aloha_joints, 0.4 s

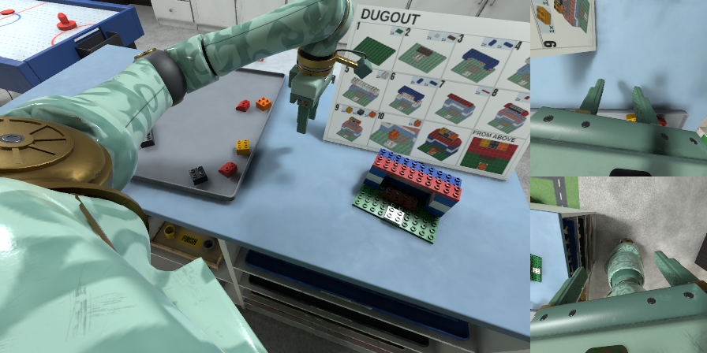R joints 157 75 -97 129 -113 149 -141, 339 -323 296, 0 0 -100, -63 -78 0, 110. L joints 79 54 -51 99 129 -138 22, 549 335 94, 1 0 -100, -93 -37 -1, 46. Torso joints 178. Base. Head 50 51. Camera 191 58 443, 41 48 -78, 76 -65 0
[1.383, 0.935, -0.884, 1.723, 2.245, -2.413, 0.379, 0.41, 2.734, 1.316, -1.691, 2.247, -1.973, 2.601, -2.466, 1.00, 0.178, 0.000, 0.000, 0.000, 0.866, 0.893]

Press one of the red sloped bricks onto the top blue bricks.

[1.172, 1.096, -0.677, 1.559, 2.090, -2.288, -0.022, 0.41, 2.736, 1.315, -1.692, 2.246, -1.974, 2.603, -2.468, 1.00, 0.178, 0.000, 0.000, 0.000, 0.865, 0.893]
